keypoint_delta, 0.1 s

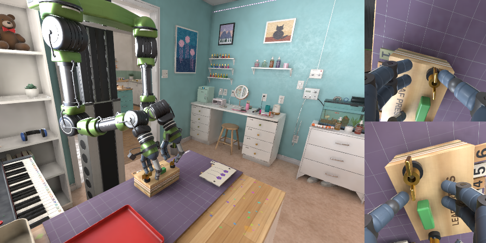R -107 426 634, 9 99 11, -65 -2 76, 43, tips 0 -31 146, 12 29 147, -12 29 146. L -33 409 734, 0 100 0, 85 0 -52, 35, tips 0 26 145, 12 -25 146, -12 -26 146. Base. Camera 1370, 1 30 96, 100 -4 0

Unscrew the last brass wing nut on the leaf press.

R498489498502500493497501500t500500500i500504501m500500500 L506503483493500503507500495t500496500i500504500m500504500 B500500500
